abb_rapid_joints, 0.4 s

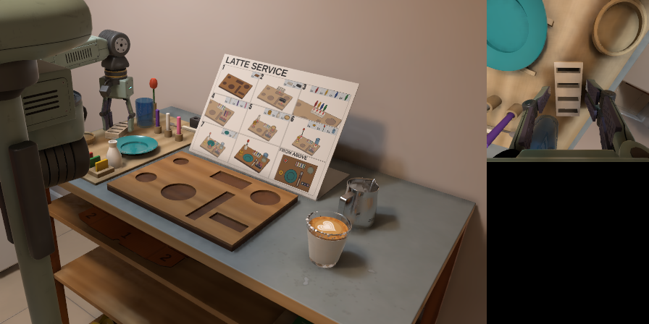R joints -82 97 84 86 84 96 151, 669 353 37, 0 0 -100, -41 91 0, 62. Torso joints 577. Base. Camera -167 -689 546, 74 51 -43, 59 -81 6
MoveAbsJ [-81.9,96.7,84.2,86.1,83.5,96.4,150.7], vmax, fine, tool0;
g_MoveTo 61.8;
Set_torso [576.7];
Set_base [0.0,0.0,0.0];

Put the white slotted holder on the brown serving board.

g_MoveTo 38.8;
